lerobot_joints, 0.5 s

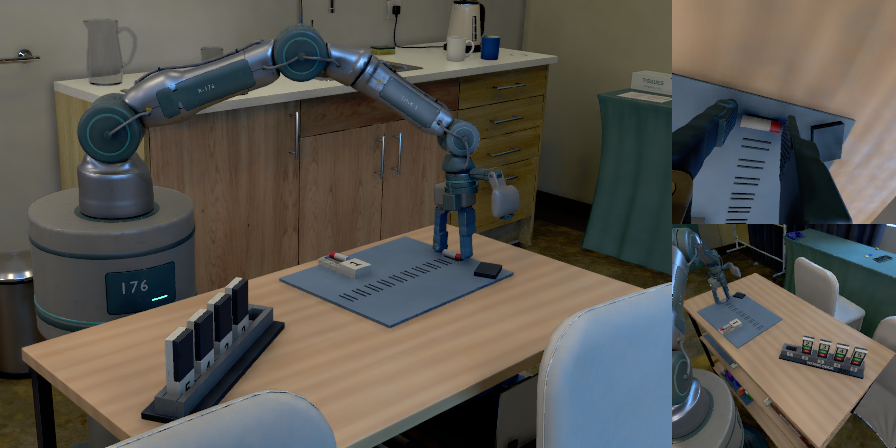R joints -63 62 62 -9 51 145, 397 642 28, 15 3 -99, 96 21 15, 56. Torso joints 124. Base. Camera 1773 -577 697, -80 51 -32, 53 84 2
{"j1.pos": -62.6, "j2.pos": 61.6, "j3.pos": 61.6, "j4.pos": -8.9, "j5.pos": 51.3, "j6.pos": 145.3, "grip.pos": 63, "t1.pos": 124.4, "forward.pos": 0.0, "left.pos": 0.0, "turn_left.pos": 0.0}

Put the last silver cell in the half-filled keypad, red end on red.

{"j1.pos": -62.6, "j2.pos": 61.8, "j3.pos": 61.5, "j4.pos": -8.9, "j5.pos": 51.2, "j6.pos": 145.4, "grip.pos": 50, "t1.pos": 124.4, "forward.pos": 0.2, "left.pos": -0.2, "turn_left.pos": 0.0}
